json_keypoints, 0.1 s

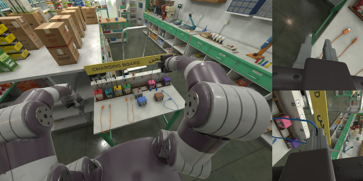R 482 -314 456, 87 1 -49, 49 1 87, 3. L 472 273 234, 29 15 -95, 45 -89 -1, 26. Base. Camera 17 -23 780, 64 -19 -74, -29 -96 0
{"right": {"points": [377.3, -314.6, 515.0, 476.4, -314.0, 446.5, 487.5, -313.8, 466.1]}, "left": {"points": [437.7, 254.2, 347.4, 482.6, 252.2, 233.8, 461.8, 292.9, 234.0]}, "base": [0.0, 0.0, 0.000]}

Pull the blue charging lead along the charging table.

{"right": {"points": [391.2, -295.5, 515.3, 490.8, -292.3, 447.8, 500.6, -291.8, 465.2]}, "left": {"points": [437.6, 254.4, 347.4, 482.5, 252.3, 233.8, 461.7, 293.1, 234.0]}, "base": [-0.1, 0.0, 0.000]}
